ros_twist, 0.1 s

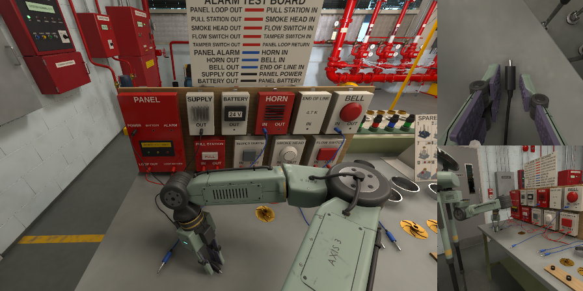R 484 99 25, -14 -37 -92, -93 37 0, 24. Base. Camera 242 21 569, 82 20 -53, 24 -97 0

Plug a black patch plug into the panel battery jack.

twist: {linear: {x: 0.000, y: 0.000, z: 0.000}, angular: {x: 0.00, y: 0.00, z: 0.00}}
gripper: {position: 0.000}
cmd_vel: {linear: {x: 0.000, y: 0.000}, angular: {z: 0.00}}
